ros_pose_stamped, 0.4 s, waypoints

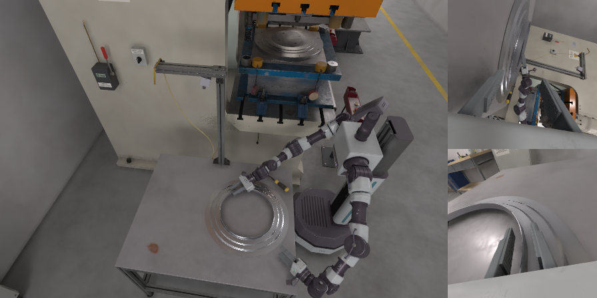R 740 230 756, 77 51 -37, 56 -83 1, 31. L 440 570 790, 71 -69 -11, 7 -8 99, 71. Camera 670 1063 2118, 9 -65 -75, -99 -14 0
right_pose: {position: {x: 0.7400, y: 0.2297, z: 0.7560}, orientation: {x: -0.792, y: -0.243, z: -0.537, w: 0.159}}
right_gripper: {position: 0.0310}
left_pose: {position: {x: 0.4399, y: 0.5702, z: 0.7898}, orientation: {x: 0.687, y: 0.286, z: 0.262, w: 0.614}}
left_gripper: {position: 0.0709}

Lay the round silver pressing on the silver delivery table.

right_pose: {position: {x: 0.7372, y: 0.2275, z: 0.7691}, orientation: {x: -0.792, y: -0.243, z: -0.537, w: 0.159}}
left_pose: {position: {x: 0.4377, y: 0.5725, z: 0.8062}, orientation: {x: 0.687, y: 0.285, z: 0.262, w: 0.615}}
